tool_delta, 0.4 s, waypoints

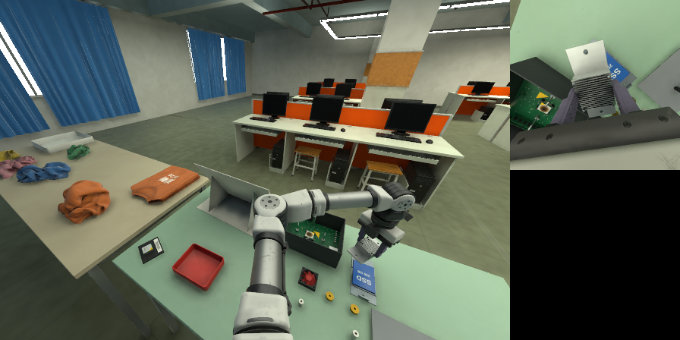R 402 534 379, 0 100 0, 41 0 -91, 55. Base. Camera 668, 0 51 86, 100 0 0

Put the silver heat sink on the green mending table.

R540588545500500446490 B500500500
